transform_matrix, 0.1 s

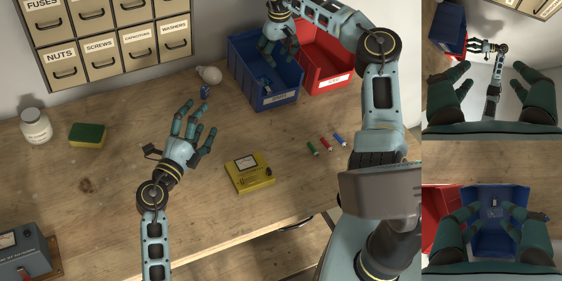R 387 -637 173, -10 1 -99, 71 70 -6, 31, tips 19 -23 131, 19 23 131, -19 23 131, -19 -24 131. L 462 -268 263, -7 -99 13, 23 11 97, 69, tips 19 43 131, 19 -43 131, -19 -43 131, -19 43 131. Camera 179 355 1060, 24 -57 -79, -92 -39 1
right matrix: -0.697 0.710 -0.101 0.387 0.712 0.702 0.015 -0.637 0.082 -0.062 -0.995 0.173; gripper: 0.031; thumb: 0.019 -0.023 0.131; index: 0.019 0.023 0.131; middle: -0.019 0.023 0.131; ring: -0.019 -0.024 0.131
left matrix: 0.971 0.229 -0.072 0.462 -0.099 0.109 -0.989 -0.268 -0.219 0.967 0.129 0.263; gripper: 0.069; thumb: 0.019 0.043 0.131; index: 0.019 -0.043 0.131; middle: -0.019 -0.043 0.131; ring: -0.019 0.043 0.131

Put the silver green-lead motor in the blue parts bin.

right matrix: -0.697 0.709 -0.106 0.387 0.712 0.702 0.014 -0.638 0.085 -0.066 -0.994 0.177; thumb: 0.019 -0.024 0.131; index: 0.019 0.024 0.131; middle: -0.019 0.024 0.132
left matrix: 0.971 0.230 -0.072 0.462 -0.099 0.108 -0.989 -0.268 -0.219 0.967 0.128 0.263; gripper: 0.070; thumb: 0.019 0.043 0.130
